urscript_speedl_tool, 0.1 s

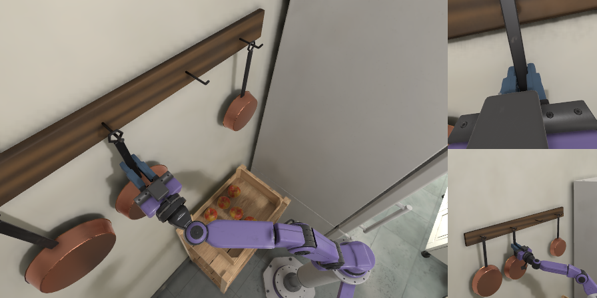R -206 464 279, -71 -29 64, 67 0 74, 18. Camera 1966, 2 82 57, 100 -2 0

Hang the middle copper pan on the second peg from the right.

speedl(in_tool([0.025, 0.006, -0.015, 0.00, 0.00, 0.00]), a=5)
rq_move(255)
